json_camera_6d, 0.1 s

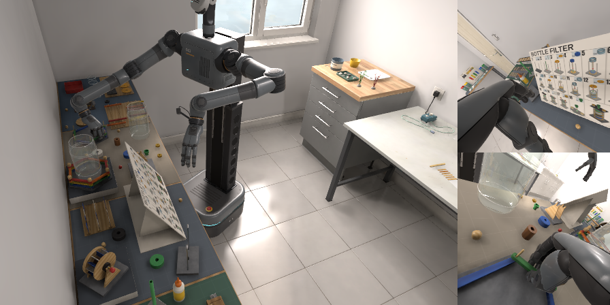R -751 -92 1884, -5 79 61, 81 39 -44, 4, tips 16 36 123, 24 57 124, 6 57 124, -13 42 57. L -170 11 1408, -5 79 60, 16 -59 79, 96, tips 17 13 122, 29 -106 123, 6 -107 125, -18 -107 121. Base. Camera 1143, 6 -79 -61
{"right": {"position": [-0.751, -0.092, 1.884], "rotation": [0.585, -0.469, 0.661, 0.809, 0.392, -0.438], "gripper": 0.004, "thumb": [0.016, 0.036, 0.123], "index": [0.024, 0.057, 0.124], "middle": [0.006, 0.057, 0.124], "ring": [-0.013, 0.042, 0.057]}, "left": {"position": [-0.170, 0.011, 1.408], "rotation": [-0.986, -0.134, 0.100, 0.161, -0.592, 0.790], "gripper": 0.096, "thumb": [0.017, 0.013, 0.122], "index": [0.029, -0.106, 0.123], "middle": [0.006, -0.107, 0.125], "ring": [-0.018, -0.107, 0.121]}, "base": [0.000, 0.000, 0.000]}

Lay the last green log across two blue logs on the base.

{"right": {"position": [-0.751, -0.090, 1.887], "rotation": [0.584, -0.469, 0.662, 0.810, 0.392, -0.436], "gripper": 0.000, "thumb": [0.022, 0.072, 0.104], "index": [0.022, 0.039, 0.116], "middle": [0.006, 0.040, 0.114], "ring": [-0.013, 0.041, 0.058]}, "left": {"position": [-0.170, 0.011, 1.408], "rotation": [-0.986, -0.135, 0.100, 0.161, -0.592, 0.790], "gripper": 0.096, "thumb": [0.017, 0.013, 0.122], "index": [0.029, -0.106, 0.123], "middle": [0.006, -0.107, 0.125], "ring": [-0.018, -0.107, 0.121]}, "base": [0.000, 0.000, 0.000]}
